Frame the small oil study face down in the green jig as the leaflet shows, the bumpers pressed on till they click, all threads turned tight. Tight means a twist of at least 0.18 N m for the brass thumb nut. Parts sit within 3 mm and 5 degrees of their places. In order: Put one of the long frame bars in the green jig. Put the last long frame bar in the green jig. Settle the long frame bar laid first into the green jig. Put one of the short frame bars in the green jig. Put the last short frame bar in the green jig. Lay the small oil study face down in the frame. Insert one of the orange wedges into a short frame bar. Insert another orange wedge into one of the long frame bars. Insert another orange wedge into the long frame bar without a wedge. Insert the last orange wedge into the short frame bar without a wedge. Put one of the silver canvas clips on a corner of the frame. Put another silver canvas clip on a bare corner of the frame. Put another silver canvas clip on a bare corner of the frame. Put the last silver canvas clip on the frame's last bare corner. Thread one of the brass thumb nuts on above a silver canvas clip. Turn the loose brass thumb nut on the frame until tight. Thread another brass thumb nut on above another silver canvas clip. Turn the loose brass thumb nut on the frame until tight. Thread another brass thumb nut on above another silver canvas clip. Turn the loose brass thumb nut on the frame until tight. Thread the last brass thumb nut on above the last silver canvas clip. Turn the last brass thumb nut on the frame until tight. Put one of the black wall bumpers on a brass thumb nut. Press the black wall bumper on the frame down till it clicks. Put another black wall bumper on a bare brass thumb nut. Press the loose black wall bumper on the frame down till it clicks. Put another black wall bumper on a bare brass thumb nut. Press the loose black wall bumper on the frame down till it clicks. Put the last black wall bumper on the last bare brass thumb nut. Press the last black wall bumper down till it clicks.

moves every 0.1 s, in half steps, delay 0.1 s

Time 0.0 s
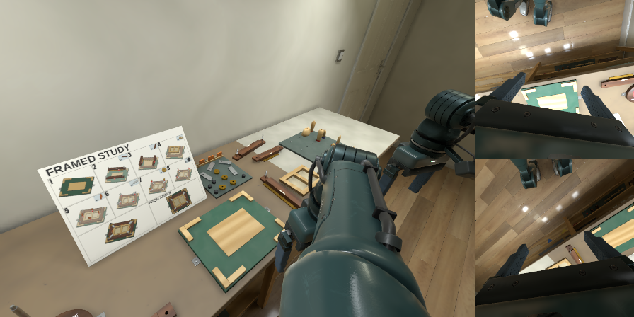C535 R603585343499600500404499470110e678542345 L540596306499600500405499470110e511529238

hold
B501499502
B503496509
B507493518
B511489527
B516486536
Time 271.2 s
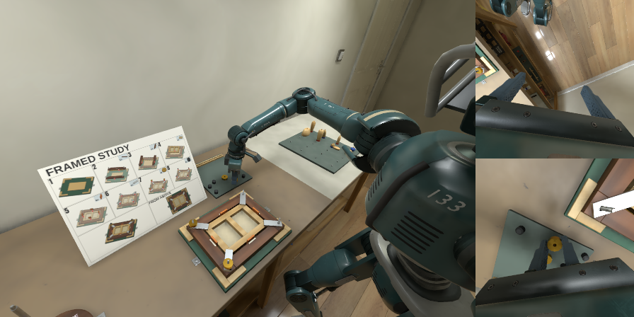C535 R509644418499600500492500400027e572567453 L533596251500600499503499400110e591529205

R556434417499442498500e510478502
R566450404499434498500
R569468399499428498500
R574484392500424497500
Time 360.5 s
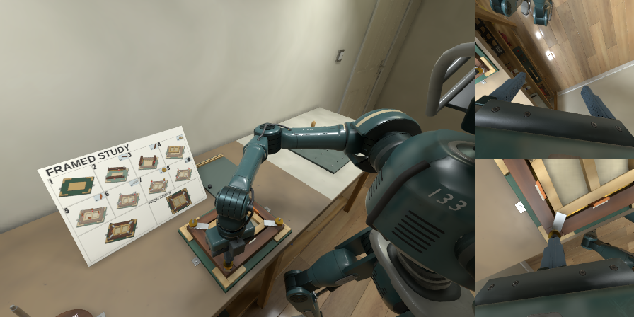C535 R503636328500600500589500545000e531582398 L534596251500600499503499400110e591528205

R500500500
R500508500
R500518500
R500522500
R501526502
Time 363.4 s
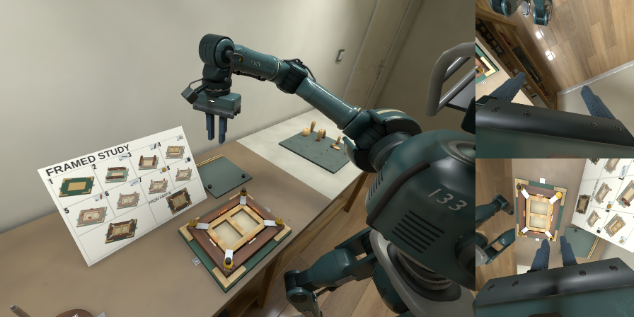C535 R491574379500600500404500527022e547540425 L533596251500600499503499400110e591528205

R485594564499410498500
R486612561499412498500
R487620560500416500500
R486622561500416500500
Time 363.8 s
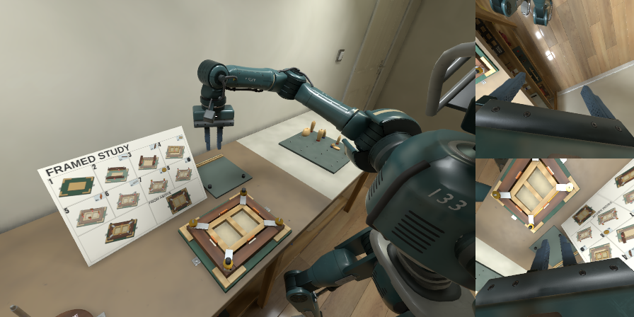C535 R488594392500600499406500465022e550553434 L533596251500600499503499400110e591528205

R486622561500414500500
R486620561500416500500
R487612557500420500500
R489606553502426499500
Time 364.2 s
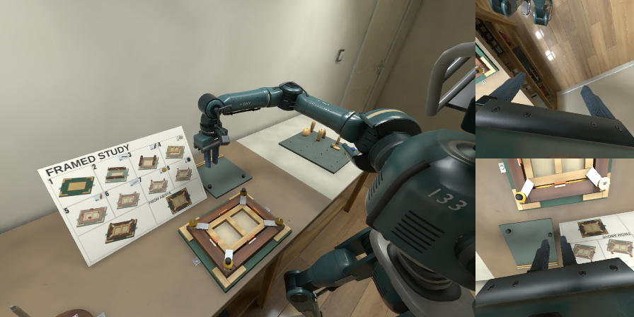C535 R484619405500600500442500418022e552564439 L534596251500600499503499400110e591528205

R490594545500436500500
R491580536500448500500
R493562529500462500500
R495550519500472500500
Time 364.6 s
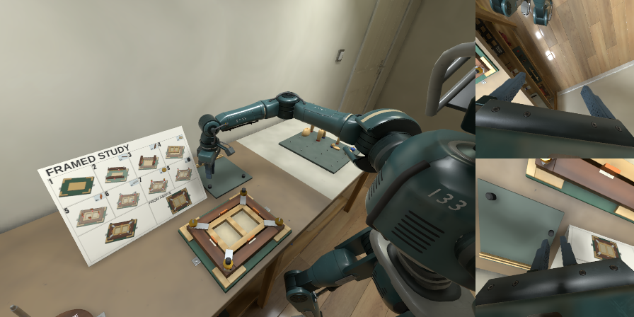C535 R482636413500600500478500402022e552570439 L534596251500600499503499400110e591528205

R496534511501482502500
R499524506501490502500
R500514503500496500500
R500510503
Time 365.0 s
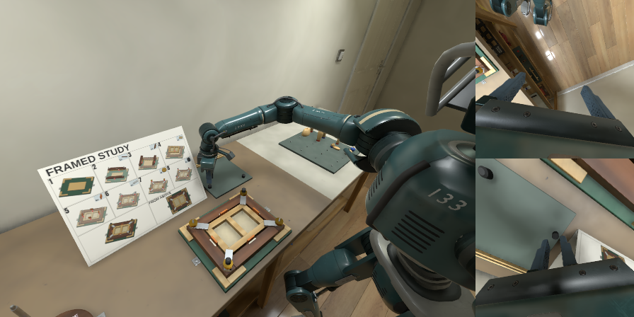C535 R482644416500600500493500400022e552573438 L534596251500600499503499400110e591528205

hold
hold
hold
hold
hold
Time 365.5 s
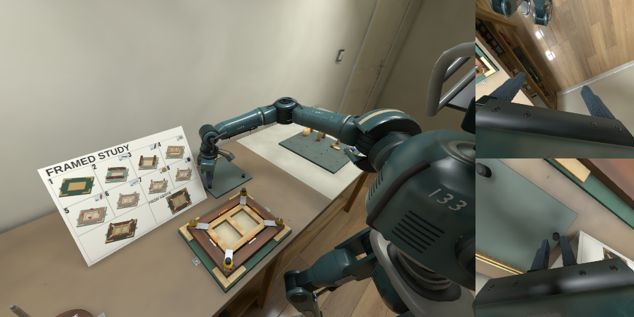C535 R482646416500600500493500400022e551574438 L534596251500600499503499400110e591528205

R500508497
R499518496
R499528496
R499532498
R500526500
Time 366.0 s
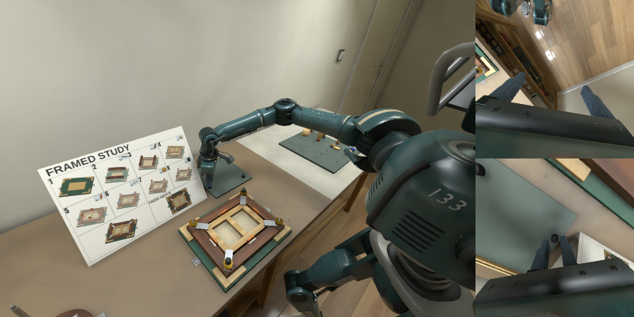C535 R481649415500600500493500400022e551575437 L534596251500600499503499400110e591528205

R500516500
R499510498
hold
R500502500
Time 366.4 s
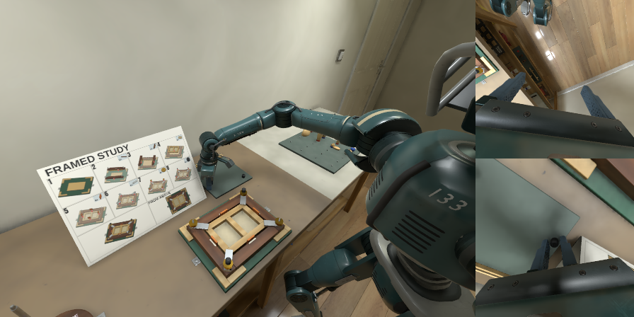C535 R481653415500600500493500400022e550577437 L534596251500600499503499400110e591528205

R500500500500500500485
hold
R500500500
hold
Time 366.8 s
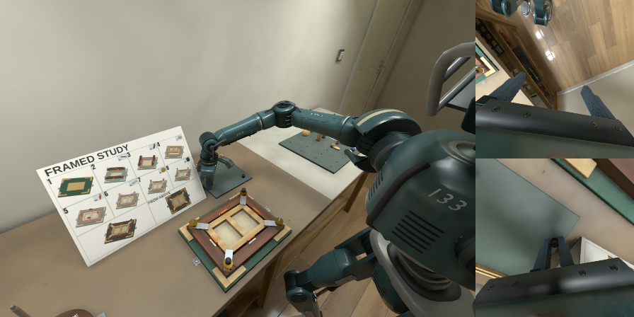C535 R481653415500600500493500400015e550577437 L534596251500600499503499400110e591528205

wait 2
R500486500
R500468500
R500440500
R500420497
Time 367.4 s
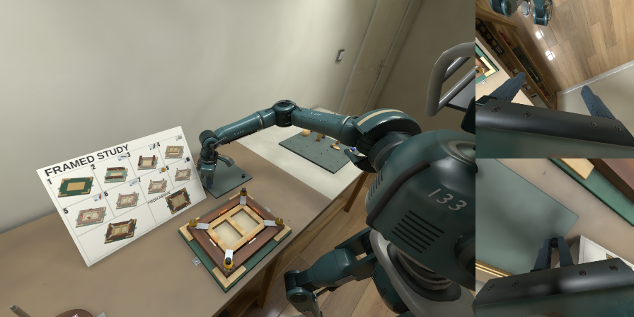C535 R481648415500600500493500400015e551574438 L534596251500600499503499400110e591528205

R500406490
R497408477
R492430450e483468483
R488454419e472474469
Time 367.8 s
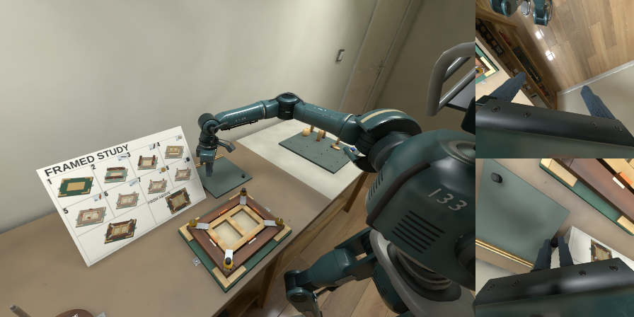C535 R481632413499600500493500400015e552569439 L534596251500600499503499400110e591528205

R486480398
R483494385
R482500377
R482500375
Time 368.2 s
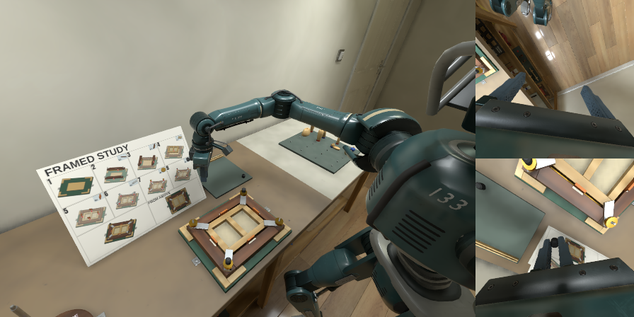C535 R479626393500600500493500400015e544566430 L534596251500600499503499400110e591528205

R484504386
R487510402
R489520424
R491526448
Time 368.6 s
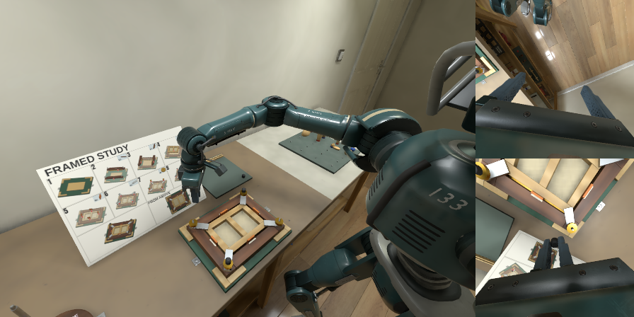C535 R475627369500600500493500400015e535567415 L534596251500600499503499400110e591528205

R495530468
R498530481
R501526494
R500520500
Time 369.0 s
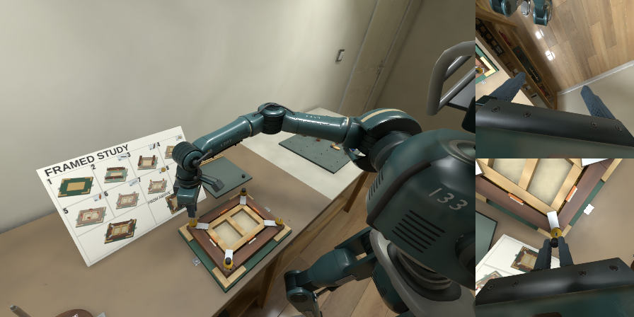C535 R474632361500600500493500400015e532570408 L534596251500600499503499400110e591528205

R500514500
R500510500
hold
hold
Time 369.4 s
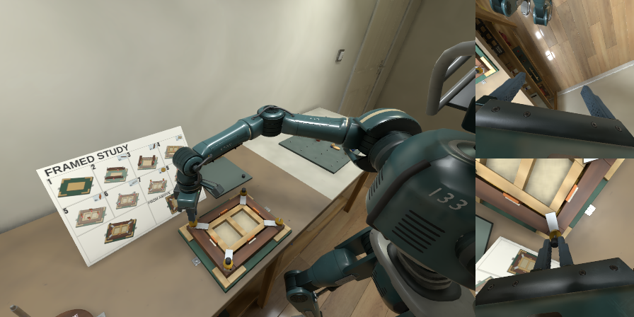C535 R474636361500600500493500400015e532571408 L534596251500600499503499400110e591528205

hold
R500500500
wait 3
R500502500
R499508498498500501500
R497510497497500500500
R499510498
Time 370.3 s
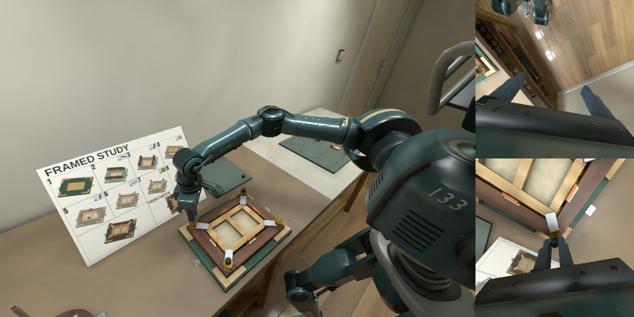C535 R474636361500600500493500400015e532572408 L534596251500600499503499400110e591528205

R499508498
R500510500
R500510500
R500510500
